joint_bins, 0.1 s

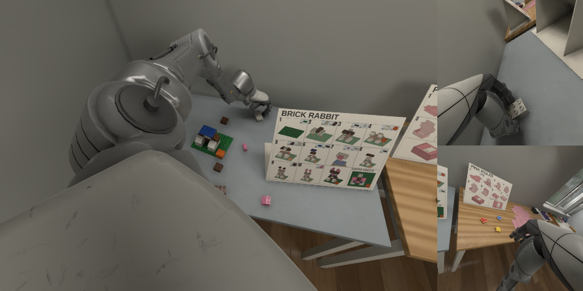R joints 23 47 -3 126 40 -100 34, 589 -381 355, 0 0 -100, 100 -2 0, 104, tips 9 -10 133, 25 112 135, 7 113 135, -11 113 131. L joints 54 58 -117 54 36 20 64, 667 524 24, 0 0 -100, -92 40 0, 41, tips 14 -22 134, 25 -80 136, 6 -79 136, -11 -44 72. Torso joints 829. Base. Head 55 55. Camera 97 60 767, 33 47 -82, 82 -57 0

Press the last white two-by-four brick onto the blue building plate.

128 128 128 128 128 128 128 255 128 128 128 128 128 128 128 128 128 128 128 128 128 128 128 128 128 128 128 103 128 128 128 128 128 128 128 128 128 128 128 128 128 128 128 128 128 128
